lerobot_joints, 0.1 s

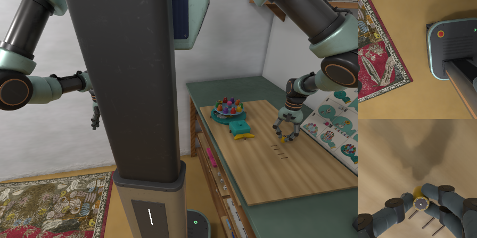R joints -32 49 91 48 -59 119, 246 -499 59, 0 0 -100, -47 -88 0, 8, tips 0 -12 145, 12 13 147, -12 14 146. L joints -48 16 127 11 -77 90, 159 281 111, 0 0 -100, -17 -99 0, 126, tips 0 75 145, 12 -74 147, -12 -74 147. Torso joints 919. Base. Camera -497 -170 608, 83 16 -54, 16 -99 -4
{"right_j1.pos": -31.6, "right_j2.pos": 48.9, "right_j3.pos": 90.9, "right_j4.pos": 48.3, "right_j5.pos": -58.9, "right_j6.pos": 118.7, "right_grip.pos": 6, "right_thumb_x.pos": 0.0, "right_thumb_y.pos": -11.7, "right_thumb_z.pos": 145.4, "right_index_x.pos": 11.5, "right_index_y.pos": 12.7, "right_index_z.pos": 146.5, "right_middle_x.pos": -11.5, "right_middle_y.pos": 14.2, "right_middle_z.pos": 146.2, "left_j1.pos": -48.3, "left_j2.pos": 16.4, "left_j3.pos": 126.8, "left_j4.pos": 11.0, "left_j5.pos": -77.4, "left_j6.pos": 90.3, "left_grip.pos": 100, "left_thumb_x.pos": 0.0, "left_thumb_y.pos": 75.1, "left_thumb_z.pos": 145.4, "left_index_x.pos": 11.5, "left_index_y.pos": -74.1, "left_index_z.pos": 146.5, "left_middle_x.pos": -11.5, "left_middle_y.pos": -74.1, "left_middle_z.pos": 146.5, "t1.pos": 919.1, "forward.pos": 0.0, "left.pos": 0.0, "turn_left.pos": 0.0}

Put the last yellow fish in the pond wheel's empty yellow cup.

{"right_j1.pos": -27.8, "right_j2.pos": 46.4, "right_j3.pos": 95.8, "right_j4.pos": 44.3, "right_j5.pos": -66.1, "right_j6.pos": 122.4, "right_grip.pos": 0, "right_thumb_x.pos": 0.0, "right_thumb_y.pos": -3.2, "right_thumb_z.pos": 142.1, "right_index_x.pos": 11.5, "right_index_y.pos": 7.3, "right_index_z.pos": 144.5, "right_middle_x.pos": -11.5, "right_middle_y.pos": 7.5, "right_middle_z.pos": 144.0, "left_j1.pos": -48.3, "left_j2.pos": 16.5, "left_j3.pos": 126.7, "left_j4.pos": 11.1, "left_j5.pos": -77.4, "left_j6.pos": 90.4, "left_grip.pos": 100, "left_thumb_x.pos": 0.0, "left_thumb_y.pos": 75.2, "left_thumb_z.pos": 145.4, "left_index_x.pos": 11.5, "left_index_y.pos": -74.1, "left_index_z.pos": 146.5, "left_middle_x.pos": -11.5, "left_middle_y.pos": -74.1, "left_middle_z.pos": 146.5, "t1.pos": 919.0, "forward.pos": 0.2, "left.pos": 0.0, "turn_left.pos": 0.0}
